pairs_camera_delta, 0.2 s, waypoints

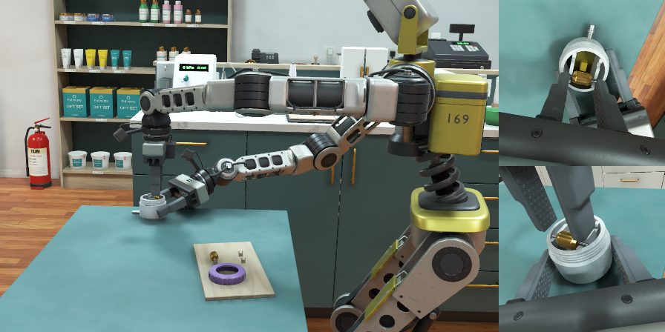R -229 102 1459, -78 42 -46, -58 -21 79, 64. L -222 53 1442, -3 97 25, 0 -25 97, 30. Base. Camera 493, 3 -97 -25

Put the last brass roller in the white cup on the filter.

R: position x=+0 y=+0 z=+0 rotation rx=+0.0 ry=+0.1 rz=+0.0 grip=-10 | L: position x=+13 y=-12 z=-24 rotation rx=-0.2 ry=-0.7 rz=-0.4 | base forward=+0 left=+0 turn_left=+0.0
